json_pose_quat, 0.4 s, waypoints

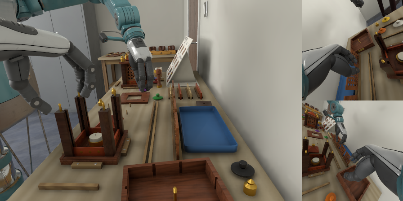R 422 -206 1058, 2 36 -93, 74 62 26, 47, tips 15 16 124, 24 78 126, 6 78 126. L 512 67 995, 4 -2 -100, -51 86 -3, 16, tips 15 -31 125, 24 -63 126, 6 -62 125. Base. Camera 590 -494 1153, -9 94 -34, 100 8 -5
{"right": {"position": [0.422, -0.206, 1.058], "rotation": [0.063, -0.399, -0.898, -0.172], "gripper": 0.047, "thumb": [0.015, 0.016, 0.124], "index": [0.024, 0.078, 0.126], "middle": [0.006, 0.078, 0.126]}, "left": {"position": [0.512, 0.067, 0.995], "rotation": [0.015, -0.267, 0.963, -0.013], "gripper": 0.016, "thumb": [0.015, -0.031, 0.125], "index": [0.024, -0.063, 0.126], "middle": [0.006, -0.062, 0.125]}, "base": [0.000, 0.000, 0.000]}

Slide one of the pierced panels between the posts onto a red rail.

{"right": {"position": [0.422, -0.206, 1.059], "index": [0.024, 0.079, 0.126]}, "left": {"position": [0.562, 0.081, 0.980], "rotation": [0.015, -0.516, 0.857, -0.014], "thumb": [0.015, -0.030, 0.125], "index": [0.024, -0.062, 0.126]}}
